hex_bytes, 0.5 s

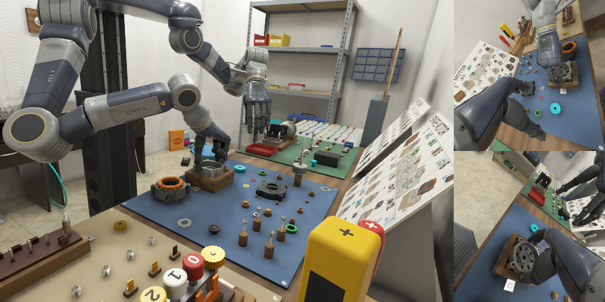R -33 273 693, 1 100 -2, 63 1 78, 70, tips 14 6 124, 24 91 126, 6 92 125, -10 43 55, -22 42 50. L 84 177 803, 0 100 0, -4 0 100, 96, tips 15 12 123, 21 -106 124, 4 -106 125, -13 -107 122, -28 -104 102. Base. Camera 332, 2 32 95, 100 -6 0

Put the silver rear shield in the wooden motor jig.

80482F8078008008006B380F8007FE8008008008008008008008008008008008008037FC7FF800800800000800800800800800800800800800800800800800800800800800800
